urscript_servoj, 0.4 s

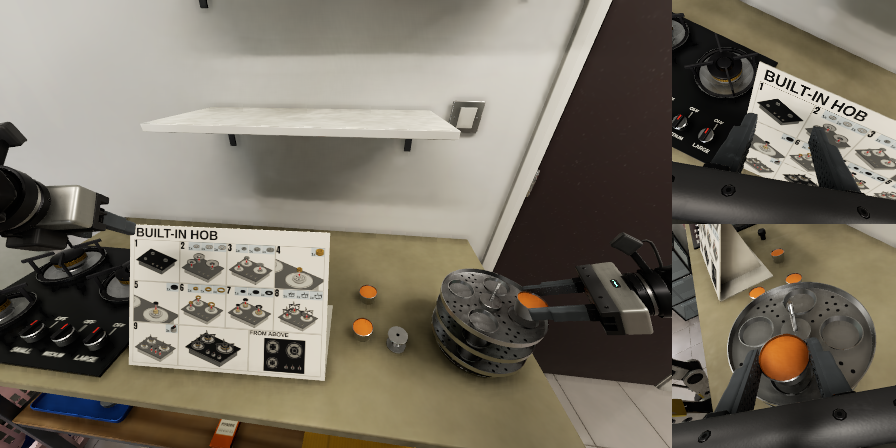R joints 16 102 -48 94 -8 53 -109, 385 -414 182, 45 71 -54, 85 -53 0, 46. L joints 94 72 -79 120 -115 72 50, 507 303 326, 71 1 -71, 0 -100 -1, 53. Torso joints 464. Base. Camera 129 -13 540, 84 -12 -53, -14 -99 0
servoj([0.2737, 1.7770, -0.8449, 1.6366, -0.1343, 0.9213, -1.8938]) # right
rq_move(148) # right
servoj([1.6418, 1.2571, -1.3780, 2.0885, -2.0149, 1.2654, 0.8782]) # left
rq_move(132) # left
set_torso([0.464])
set_base([0.000, 0.000, 0.0000])

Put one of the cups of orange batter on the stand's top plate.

servoj([0.2643, 1.7370, -0.8586, 1.6117, -0.1441, 0.9119, -1.9196]) # right
rq_move(171) # right
